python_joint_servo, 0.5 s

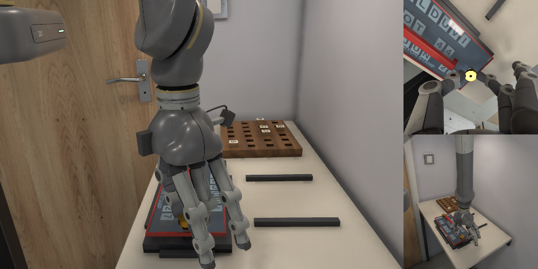R joints 28 45 -3 131 31 5 -1, 376 -187 66, 0 0 -100, 45 -89 0, 22, tips 0 -23 176, 30 98 175, 0 21 178, -30 95 176. Torso joints 950. Camera 347 -590 354, 13 92 -36, 99 -16 -4
arm.servo_j([0.481, 0.783, -0.057, 2.292, 0.549, 0.092, -0.011])
arm.gripper.move(0.022)
arm.move_thumb(0.000, -0.023, 0.176)
arm.move_index(0.030, 0.098, 0.175)
arm.move_middle(0.000, 0.021, 0.178)
arm.move_ring(-0.030, 0.095, 0.176)
torso.move(0.950)

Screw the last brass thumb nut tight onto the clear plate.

arm.servo_j([0.531, 0.788, -0.007, 2.290, 0.100, 0.074, -0.456])
arm.gripper.move(0.028)
arm.move_thumb(0.000, -0.026, 0.176)
arm.move_middle(0.000, 0.025, 0.178)
